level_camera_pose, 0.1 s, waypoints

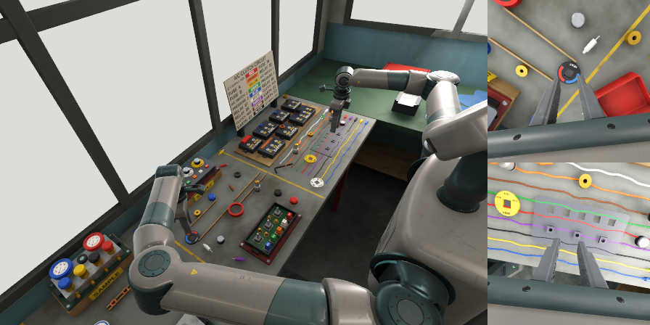R 380 804 1062, -1 100 -1, 54 1 84, 32. L -264 824 555, 0 100 0, 15 0 -99, 32. Camera 907, -5 69 73, 100 7 0
R595701515499600499554501584032 L434706389500600500515500401032

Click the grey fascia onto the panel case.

R598706520500600500559500581032 L434706389500600500514500401032
